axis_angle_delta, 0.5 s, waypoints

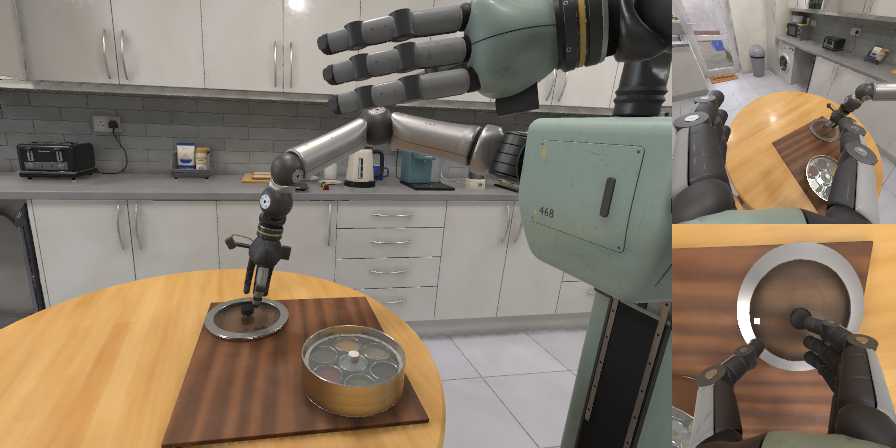R 658 -336 842, 21 1 -98, 1 -100 -1, 45, tips 0 -32 145, 23 31 147, 0 31 147, -23 31 147. L 538 157 1287, 77 -60 -23, -61 -79 0, 126, tips 0 76 145, 23 -74 147, 0 -74 147, -23 -74 147. Base. Camera 650 519 1249, -20 -94 -26, -98 20 3

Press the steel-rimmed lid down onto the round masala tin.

right position: 2.1 -2.7 -0.3; rotation: 0.03 -1.00 0.00 2.4; gripper: 4.5; thumb: 0.0 0.0 0.0; index: 0.0 0.0 0.0; middle: 0.0 0.0 0.0; ring: 0.0 0.0 0.0
left position: 0.0 0.0 0.0
base: 0.0 0.0 0.0
